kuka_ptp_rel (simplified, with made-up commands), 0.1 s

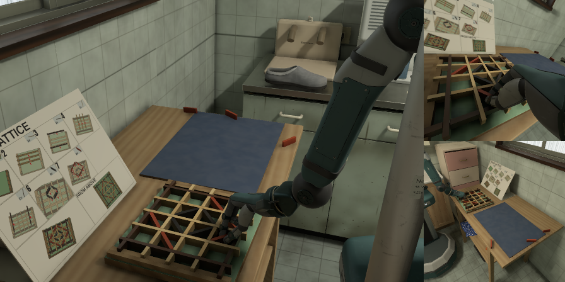R joints -67 23 143 -36 39, 206 433 41, -23 43 -87, 80 59 8, 0, tips 16 36 124, 17 55 126, 6 41 63. Torso joints 545. Base. Camera -554 340 662, 88 15 -45, 17 -99 1

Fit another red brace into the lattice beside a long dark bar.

GRIP(0.6)
SET_thumb({thumb_x -0.5, thumb_y -2.3, thumb_z 0.0})
SET_index({index_x -0.5, index_y 2.8, index_z 0.1})
SET_middle({middle_x -0.1, middle_y 1.0, middle_z 0.8})
